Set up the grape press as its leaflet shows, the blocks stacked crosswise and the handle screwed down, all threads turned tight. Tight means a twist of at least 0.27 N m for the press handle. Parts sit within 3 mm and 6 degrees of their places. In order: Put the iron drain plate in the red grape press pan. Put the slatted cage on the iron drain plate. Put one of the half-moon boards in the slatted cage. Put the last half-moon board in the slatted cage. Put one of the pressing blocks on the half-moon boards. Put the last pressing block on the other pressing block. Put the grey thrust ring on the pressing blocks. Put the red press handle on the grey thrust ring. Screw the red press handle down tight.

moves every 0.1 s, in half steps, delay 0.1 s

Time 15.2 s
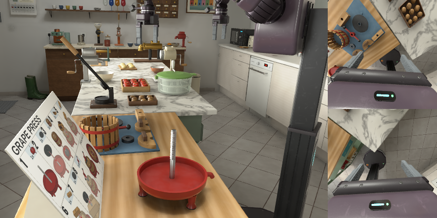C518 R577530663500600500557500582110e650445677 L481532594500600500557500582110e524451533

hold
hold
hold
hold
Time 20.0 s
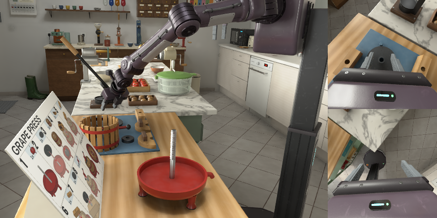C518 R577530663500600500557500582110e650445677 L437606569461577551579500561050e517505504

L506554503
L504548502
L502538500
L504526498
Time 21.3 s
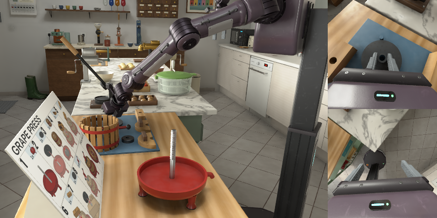C518 R577530663500600500557500582110e650445677 L437619569461577551579500561028e519515512

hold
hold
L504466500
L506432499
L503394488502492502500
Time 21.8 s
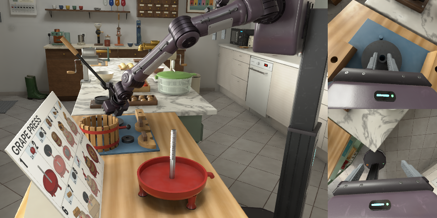C518 R577530663500600500557500582110e650445677 L437614569461577550579500561028e518510507

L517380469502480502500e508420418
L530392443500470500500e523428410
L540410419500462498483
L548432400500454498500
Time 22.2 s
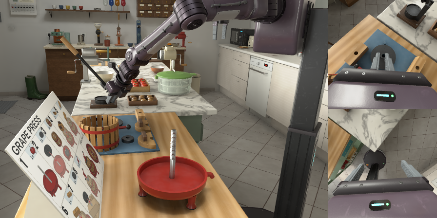C518 R578530663500600500557500582110e650445677 L442590557451577541564500577014e524494486

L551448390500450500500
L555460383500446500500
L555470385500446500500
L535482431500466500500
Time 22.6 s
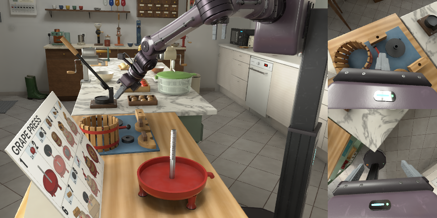C518 R577530662500600500557500582110e650445677 L454581533438576520530500595000e540492467

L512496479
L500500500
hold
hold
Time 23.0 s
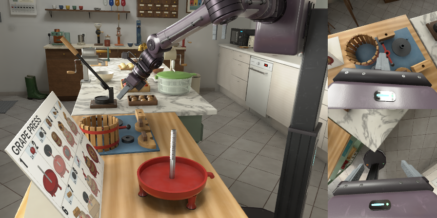C518 R577530663500600500557500582110e650445677 L455581530438577516525500597000e541492466

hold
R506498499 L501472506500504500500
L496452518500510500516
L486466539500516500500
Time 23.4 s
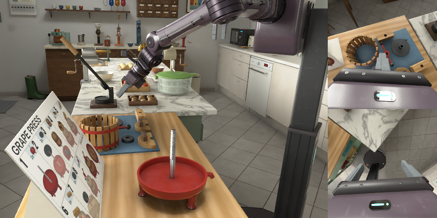C518 R577530662500600500557500582110e650445677 L454576532438577519529500596000e542491465

L474496560500522500539
L462528583500532500500
L457550596500542500540
L458558600500548502533
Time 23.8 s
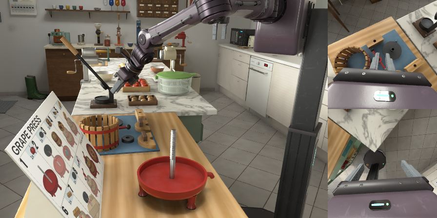C518 R577530663500600500557500582110e650445677 L446581549445577533550499586032e530493476

L463560595500548502500e439522595
L472566580500542500500e446532599
L478568564500534502500e461540595
L490564537500524502500e477542572
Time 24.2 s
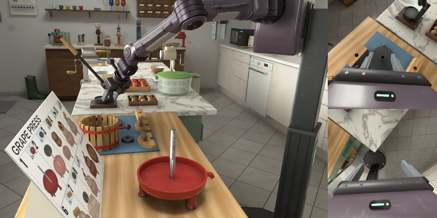C518 R577530663500600500557500582110e650445677 L438596567458577548575500566051e519499496

L498550516500514500500e489536549
L502532502500506500500e495522532
L502516500
L502506498
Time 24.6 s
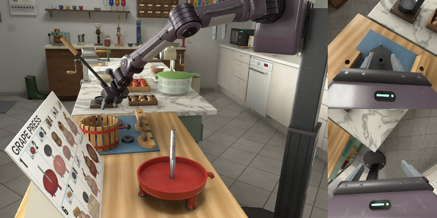C518 R577530663500600500557500582110e650445677 L437604569461577551579500561051e518504502

hold
hold
hold
L502524500
L502548498
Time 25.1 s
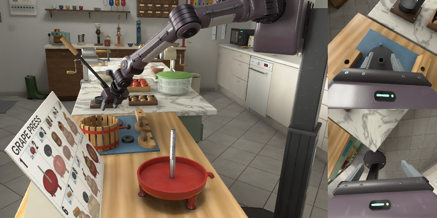C518 R577530663500600500557500582110e650445677 L437606569461577551579500561051e518506504

L504554500
L502548500
L504538500
L504526498
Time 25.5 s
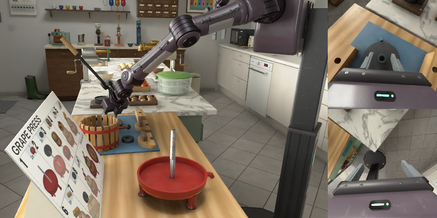C518 R577530663500600500557500582110e650445677 L437618569461577551579500561051e519514510

L504512500
L504502498
hold
L502498498500500500463
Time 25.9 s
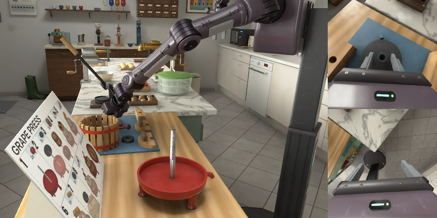C518 R577530663500600500557500582110e650445677 L437620569461577551579500561051e519516511

hold
hold
L504496500
hold
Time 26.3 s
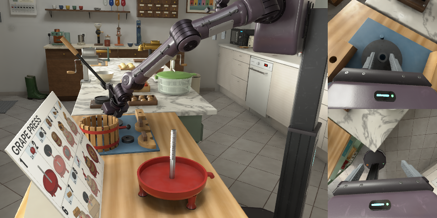C518 R577530663500600500557500582110e650445677 L437620569461577551579500561028e519516511

L504496500
hold
hold
L504466500
L504432498500498502500
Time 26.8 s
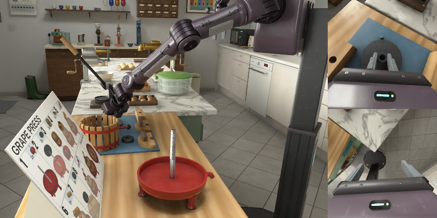C518 R577530663500600500557500582110e650445677 L438619569462577550579499561027e519514510

L503394488502490504500e494428439
L515378469502482502500e506420420
L527380444502472500500e525428404
L540396421502462500500
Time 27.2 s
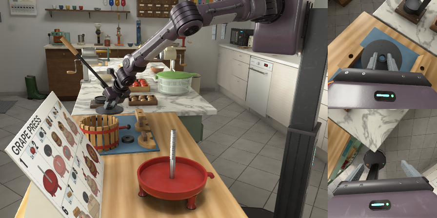C518 R577530663500600500557500582110e650445677 L440596562454577544570500571027e521498491

L548420402502454502500
L550438392502450502500
L553454385502446502500
L555460383502442502500
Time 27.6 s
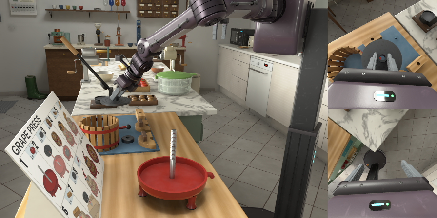C518 R577530662500600500557500582110e650445677 L451583538441577525539501592027e536493470

L558464381502440500500
L560464379502438502500
L562466377500436502500
L562466377500436502500e557500467
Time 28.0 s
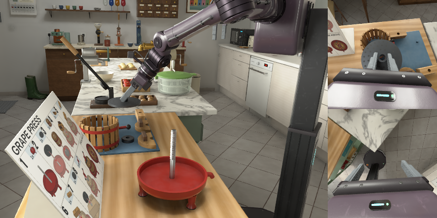C518 R577530663500600500557500582110e650445677 L464577512436577495493500600027e551490458

L562466377500436502500e555508475
L564466378500438502500
L566466378500442502500
L566468378498444502500
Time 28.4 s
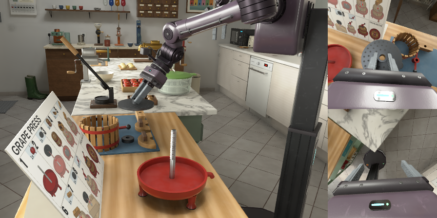C518 R577530663500600500557500582110e650445677 L478571485445577468450500586027e564491453

L568466378498446502500
L568466380500450502500e555504487
L567470384500456502500e561506488
L562474393498464502500e559504492
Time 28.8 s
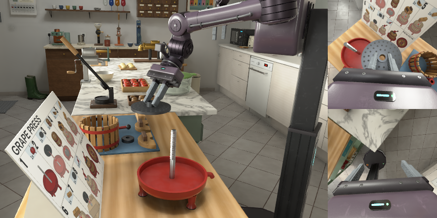C518 R577530663500600500557500582110e650446677 L492566459460577450422500563027e577492450

L550482414498476500500e553502493
L536490441498486500500e538500498
L521496468
L511500485
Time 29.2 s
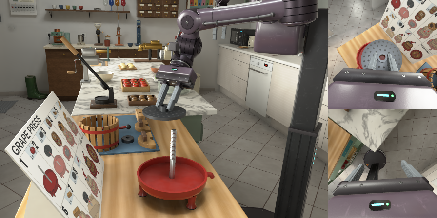C518 R577530662500600500557500582110e650445677 L500564446467577445415501553027e586492449

hold
hold
hold
hold
hold
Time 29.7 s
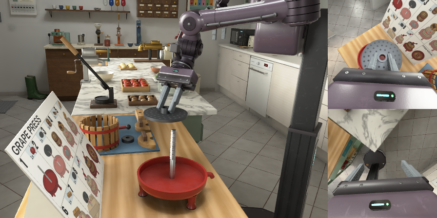C518 R577530663500600500557500582110e650445677 L501565445467576445415501552027e588492449

L514502483500500502500
L521508468
L526510458
L526506458500500502500
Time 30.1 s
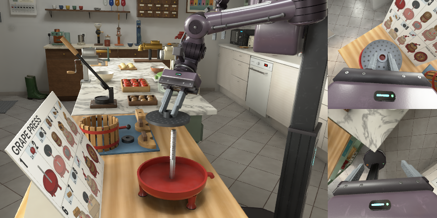C518 R577530663500600500557500582110e650445677 L503567439466576445415500553027e594491449

L523508468
L516508479
L509510493
L506512499
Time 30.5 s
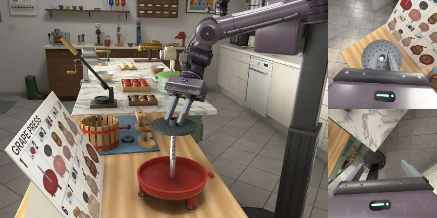C518 R577530662500600500557500582110e650445677 L507570433466576445415500552027e599490450

L504514500e498508502
L504516500
L506530503
L506546503
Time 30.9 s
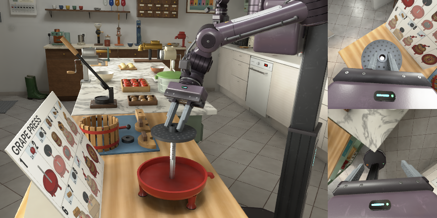C518 R577530663500600500557500582110e650445677 L506576433466576445415500552027e598491449

L504554502
L504556502
L504556502
L504556502
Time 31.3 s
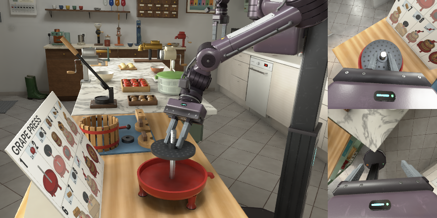C518 R577530662500600500557500582110e650445677 L506590433466576445415500552027e592492449

L504556502e470518499
L506556503502500500500e470518501
L506554503
L504548502
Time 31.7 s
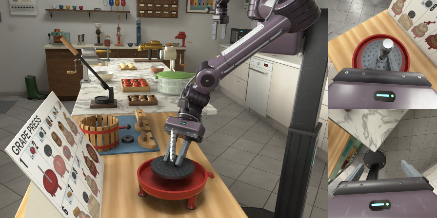C518 R577530662500600500557500582110e650445677 L506604433466577446415499552027e584496449

L504532502
L504514502
L506502503
hold
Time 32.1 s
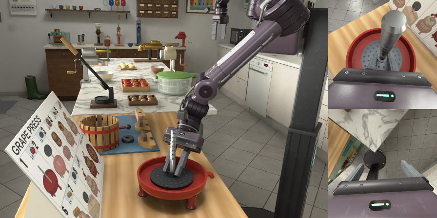C518 R577530663500600500557500582110e650445677 L506609433466577445415500552027e580497450

hold
hold
L502502498500500502519
hold
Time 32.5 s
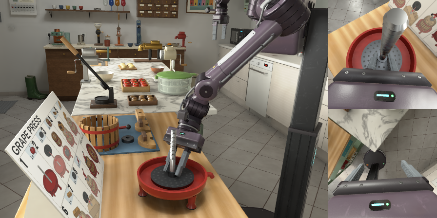C518 R577530663500600500557500582110e650445677 L507609433466577445415500553027e580497450

hold
hold
hold
L506500497
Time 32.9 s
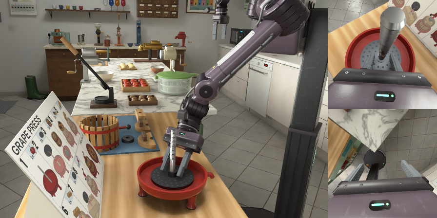C518 R577530663500600500557500582110e650445677 L506609434465576445415499553046e579497450

hold
hold
hold
hold
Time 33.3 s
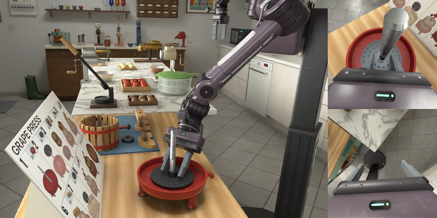C518 R577530663500600500557500582110e650445677 L506609433465576445415499552046e580497450

L513480515
L521460530
L527448537
L526444541500502500500
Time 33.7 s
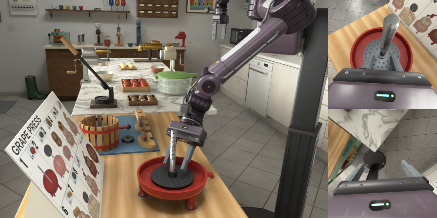C518 R577530662500600500557500582110e650445677 L510602438465576446415499553046e586495449

L515442556502508498500
L495442574507516495497
L465452591511528491500
L438464603513538487500
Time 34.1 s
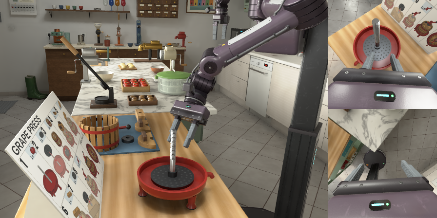C518 R578530663500600500557500582110e649445677 L508591454462580454422499563043e591493449

L424476605516546483500e436516502
L418484605516552479496e419514506
L418486601514558477500e406502513
L420486601512560475500e393494522
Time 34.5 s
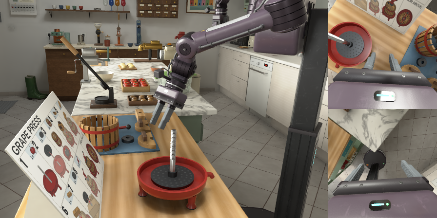C518 R577530663500600500557500582110e650445677 L490587477461590479453500588039e574496450

L422486601511560473500e382490535
L422484599507562473497
L422484599503562472500
L424486597500558474500
